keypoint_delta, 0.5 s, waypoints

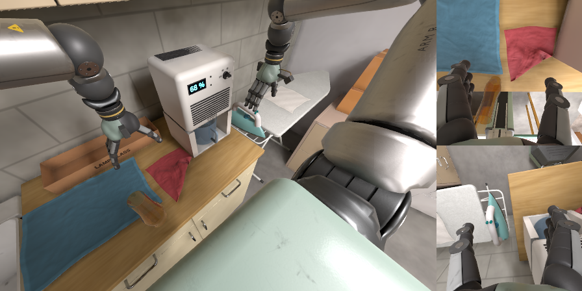R 190 346 551, 0 100 -1, -78 -1 -62, 126, tips 0 -75 145, 23 74 147, 0 74 147, -23 74 147. L -273 384 307, 0 100 -1, 79 1 62, 126, tips 0 76 145, 23 -74 147, 0 -74 147, -23 -74 147. Base. Head -38 49. Camera 602, 0 76 65, 100 0 0

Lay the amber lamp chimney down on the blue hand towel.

R498498496500499500500501500i500500500m500500500r500500500 L498499496500500501500502500 B500501500
